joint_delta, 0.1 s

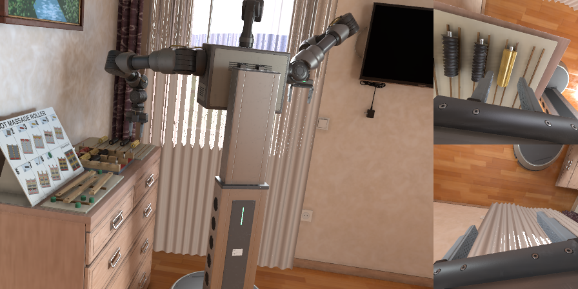R joints -12 132 2 133 -51 21 146, 345 -452 347, 0 0 -100, 0 100 0, 110. L joints 80 50 -107 91 -66 -7 -71, 500 406 75, 0 0 -100, -35 -94 0, 46. Torso joints 892. Base. Camera -1693 612 601, 93 -28 -24, -26 -96 11

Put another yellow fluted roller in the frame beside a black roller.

R500500500501500499501500 L500495499497502499501500 T501 B500500500
